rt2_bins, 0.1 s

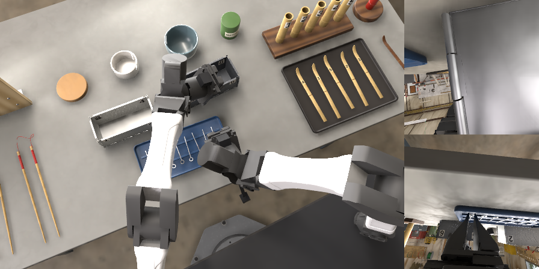R 404 -51 17, 70 -6 -71, 8 100 0, 11. L 557 -127 59, 4 -91 -42, 100 1 8, 4. Camera 231 86 924, 25 -12 -96, -44 -90 0

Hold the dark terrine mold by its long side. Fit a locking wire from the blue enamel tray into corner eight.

0 128 128 128 128 128 128 234 128 128 128 128 128 128 255
